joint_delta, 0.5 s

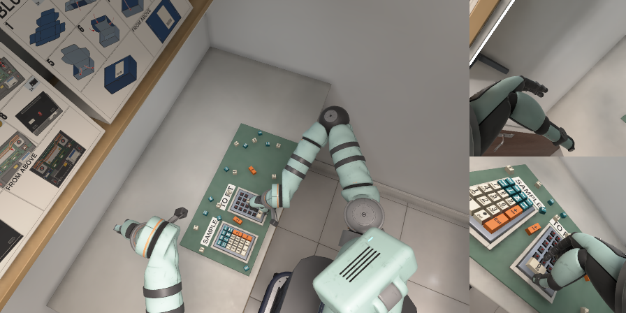R joints 83 80 -99 140 68 -75 114, 362 -229 906, -21 0 -98, 98 -2 -21, 17, tips 12 19 104, 13 60 105, 6 37 61. L joints 121 45 -69 71 120 -112 89, 568 70 1302, 0 0 -100, -100 0 0, 81, tips 13 10 103, 18 -89 104, 3 -90 105. Torso joints 260. Base. Camera 262 160 2113, 20 -41 -89, -92 -40 -3

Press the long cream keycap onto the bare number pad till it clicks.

R834383070538286658730502t500498500i500502500m499500502 L497500500501498502499500 T501 B500500500
